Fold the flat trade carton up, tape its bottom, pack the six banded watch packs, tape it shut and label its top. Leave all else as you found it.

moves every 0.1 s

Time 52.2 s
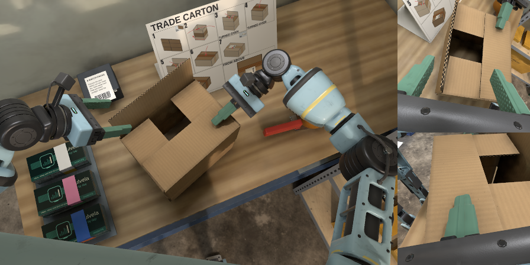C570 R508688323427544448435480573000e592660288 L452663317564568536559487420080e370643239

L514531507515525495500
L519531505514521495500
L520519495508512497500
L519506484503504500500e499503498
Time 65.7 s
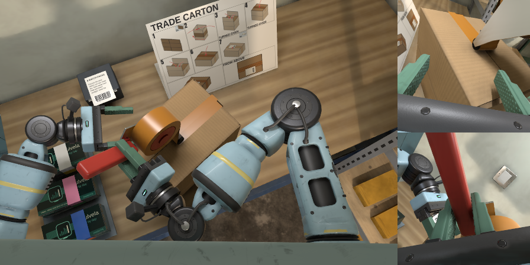C570 R454651294431499572546423544022e548645309 L455690321595527516521485403092e391675235

R488503490 L497523503499500499500e507504502
R489502490 L499520501
R493503494 L500516500
L500516500
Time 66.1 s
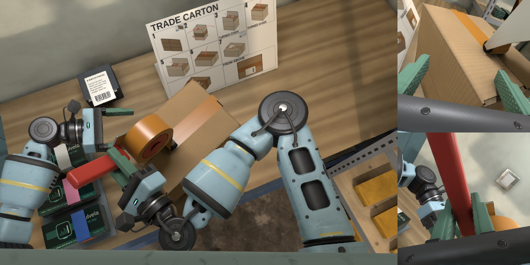C570 R451651290431499572546423544022e542645307 L455693321596524516520483404092e394675236

R499503502
hold
R498503500
R488504491498500501500
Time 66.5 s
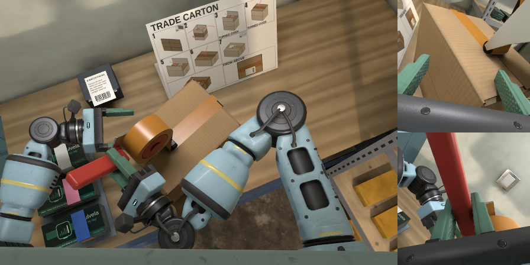C570 R450652290431500572546422543022e541645307 L455693321596523516520481404093e394676236

R476505480498500501500e464507491
R470504474499500501500e456507486
R470505473e457508484
R471504474499499500500e461507482
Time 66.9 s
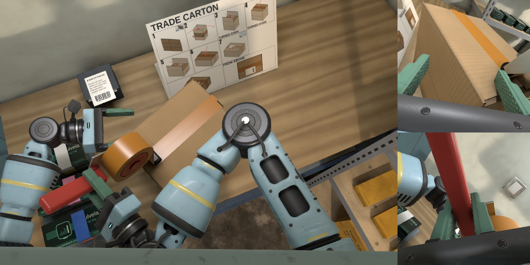C570 R438653278431500572544420541022e524647302 L455693321596523515520481404093e394676237

R472506475500499499500e463506481
R473508476501500499500e466506480
R475512478502500498500e470506480
R485512488502500499500
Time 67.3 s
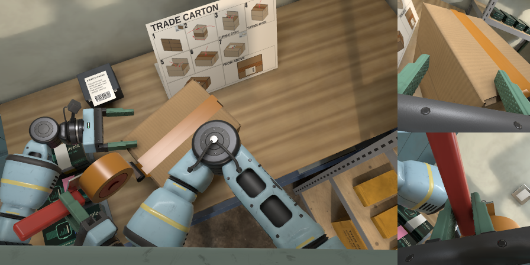C570 R427657268431500572541418540022e509649293 L455693321596523515520481404093e394676237

R497510499503500497500
R507508509503499497500
R512506513503499497500
R508507510503500497500
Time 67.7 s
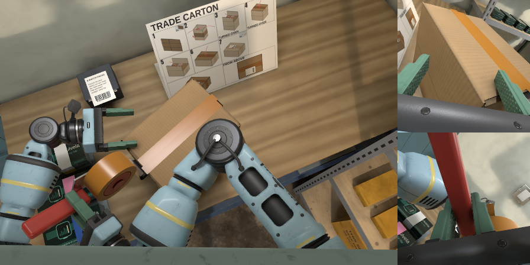C570 R430660270430500571540417539022e511650295 L455693321596523516520481404093e394676236

R504511506
R502516504504501495500
R502521504e499504498
R502525504e498506498
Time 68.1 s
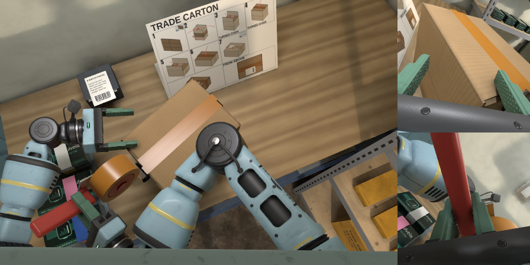C570 R430668270430500571539416538022e512654294 L455693321596523516520481404092e394676236

R502525504e499508497
R502525504e499508497
R503520505503501497500e501506498
R509504512498501503500e511503506
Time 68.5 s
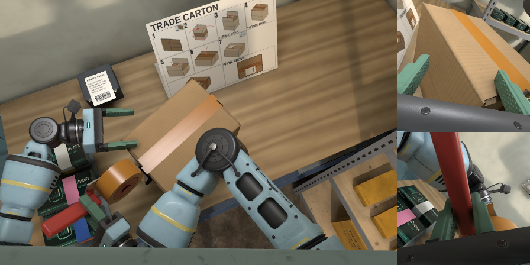C570 R431677271430500572541417539022e512658293 L455693321596523516520481404092e394676236

R516486519492501508500e522498514
R520477522489501511500e528495517
R518475520490501511500e526495515
R504474507494500507500e507493505
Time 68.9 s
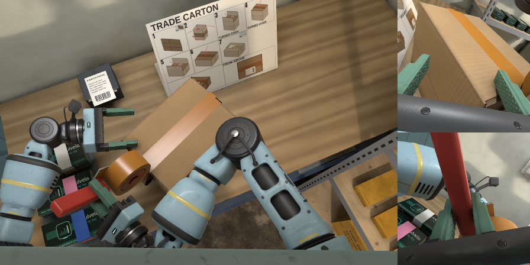C570 R437667278431500572555435553022e522658299 L455693321596523516521481404092e394676236

R491472494498500502500e487490497
R490459492499500502500e485483497
R497450500498500502500e494479502
R504446508498500503500e503476506
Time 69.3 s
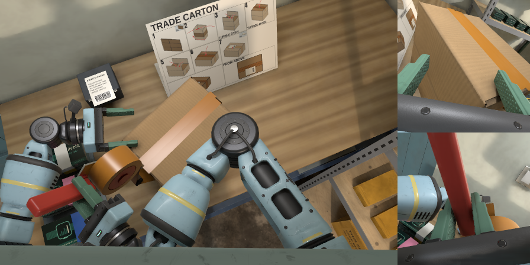C570 R435649276431501572557439555022e518652299 L455693321596523516520481404092e394676237

R507452514498500503500e509478509
R510462527498500504500e524484513
R515475541497500504500e540492517
R522484550496500505500e552497518
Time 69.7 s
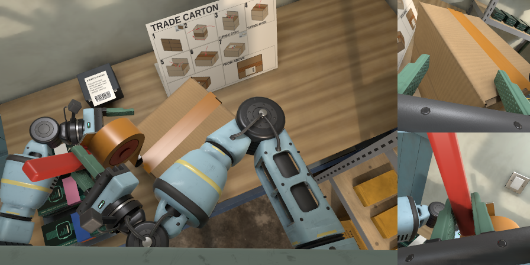C570 R441634289430500572560446558022e529646304 L455693321596523516521481404093e394676236

R528491552495500505500e559502515
R533495553495500505500e565505510
R537497553495501505500e568505504
R540499553495501506500e569504498
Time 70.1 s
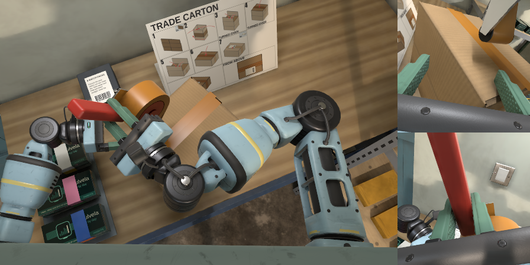C570 R454632309430500572564455562022e556648309 L455693321596523516520481404093e394676236

R540498552495500506500e566502492
R539499553494500505500e561501488
R539498553494501505500e555498485
R540499553495501506500e549497483
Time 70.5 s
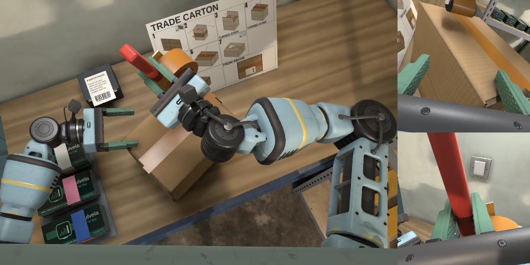C570 R473631334431500572569470566022e584648304 L455693321596523516520481404092e394676236

R540499553495500506500e543496482
R539500552494500505500e536495483
R537497549495500505500e528494485
R523499531497500503500
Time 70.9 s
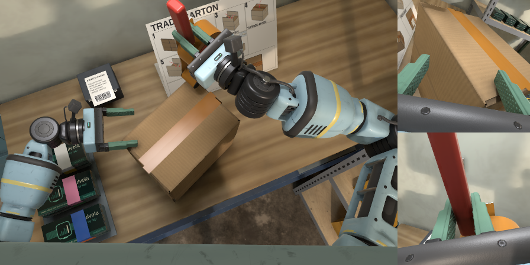C570 R490630356430500572571482568022e600647296 L455693321596523516520481404093e394676236

hold
hold
R498499500
R499498501 L498513499
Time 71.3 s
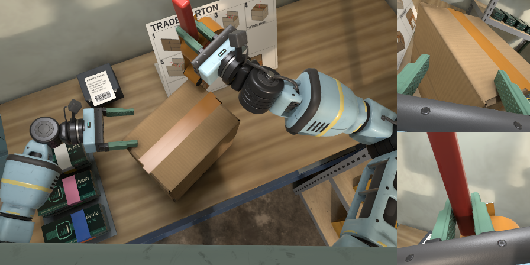C570 R490630356430500572571482568022e601646295 L455693321596523516520481404092e394676237

R499497501 L498512499503500505500
R499498500e499503505 Le490508498
R499499500e500508508 L498512499503500505500e485514500
R499501501500501500500e499512510 Le483519501
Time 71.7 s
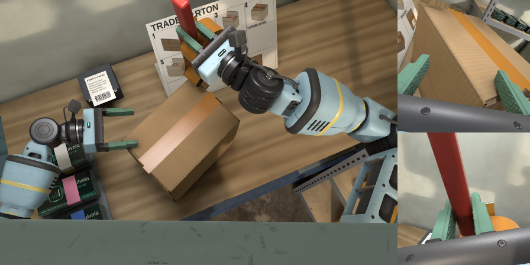C570 R490631356431501572571482569022e601648297 L455693321596523516521481404092e391679237

R500495500e499511510 Le483518501
R499499501e499511508 L499513499e485517501
R499499501e499510507 L499514498e488515501
R499499501e499507505 L499515498e492511500
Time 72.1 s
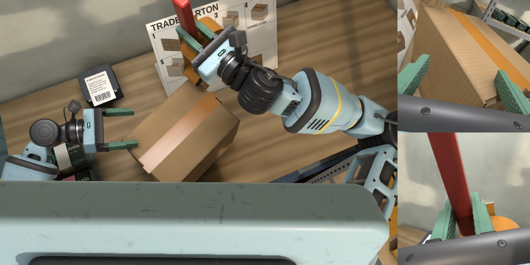C570 R490630356431500572571482568022e600653301 L455693321596523517521481404092e385686238

Re499505502 Le496506499
L498515499
hold
hold
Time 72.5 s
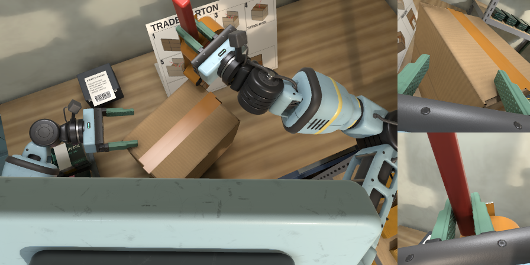C570 R490630356431500572571482568022e600654301 L455693321596523517521482404092e384687238

hold
R502502505499500499500
R517509522498503493500
R535517539496507486500
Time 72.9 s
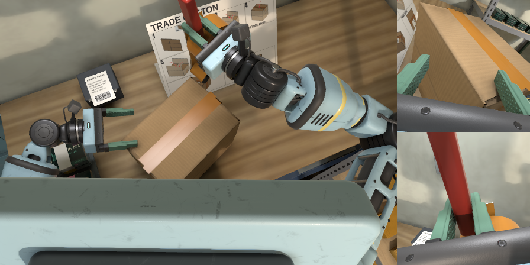C570 R495633362434506575572479566022e602653301 L455693321596523517521482404092e384687238

R544522545494507485500
R543525539493505487500
R540531526493503487500
R539536513492500487500
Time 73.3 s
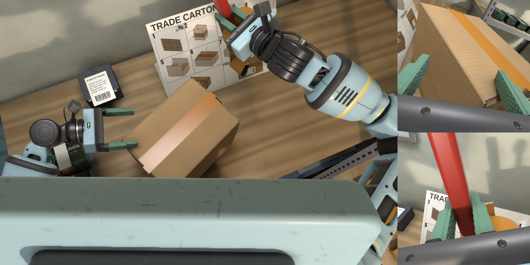C570 R514645376441527577571472564022e608649295 L455693322596523517521482404092e384687238

R537543499491497487500
R536548488491495486500
R534552481491494486500
R535553478491493486500
